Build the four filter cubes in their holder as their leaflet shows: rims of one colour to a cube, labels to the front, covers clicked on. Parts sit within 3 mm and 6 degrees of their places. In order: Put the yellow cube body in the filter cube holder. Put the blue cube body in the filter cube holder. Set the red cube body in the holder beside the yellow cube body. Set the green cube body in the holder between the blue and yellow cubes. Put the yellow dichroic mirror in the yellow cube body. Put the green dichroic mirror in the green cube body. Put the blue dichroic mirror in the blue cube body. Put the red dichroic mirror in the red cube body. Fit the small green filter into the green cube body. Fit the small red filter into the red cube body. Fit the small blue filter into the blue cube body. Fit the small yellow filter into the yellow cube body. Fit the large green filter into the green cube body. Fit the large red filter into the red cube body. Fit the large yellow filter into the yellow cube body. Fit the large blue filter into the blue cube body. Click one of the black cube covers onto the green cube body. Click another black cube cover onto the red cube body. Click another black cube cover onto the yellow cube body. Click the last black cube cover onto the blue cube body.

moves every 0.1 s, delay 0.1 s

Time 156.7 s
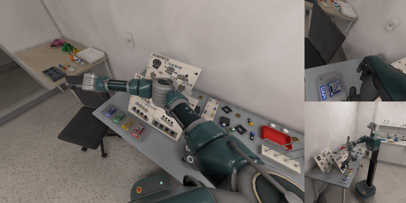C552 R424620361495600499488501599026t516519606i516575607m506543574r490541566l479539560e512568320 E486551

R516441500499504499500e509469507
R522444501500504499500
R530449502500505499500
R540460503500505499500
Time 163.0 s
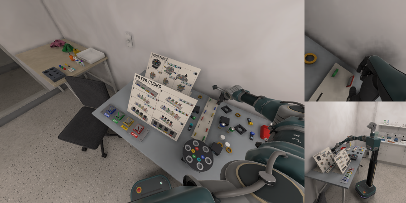C552 R629661378499600501555500583026t516519606i516575607m506543574r490541566l479539560e607573285 E486551

R498509498
R499504498
R498501498
hold
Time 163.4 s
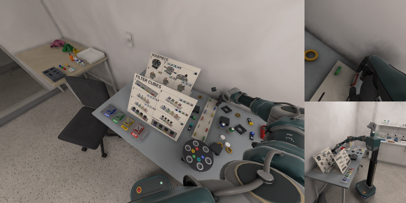C552 R629664378498600500555501583026t516519606i516575607m506543574r490541566l479539560e606575286 E486551

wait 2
Rt501504500i501495500
hold
Rt500504500i500495500
Ri500495500
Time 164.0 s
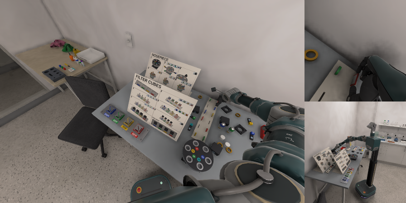C552 R629665378498600500555501583019t517522606i517570607m506543574r490541566l479539560e606575286 E486551

Ri501495500
Ri500499500
Ri500499499m500500499r500500499l500500499
Rt500504499i500497498m500500497r500500497l500500498
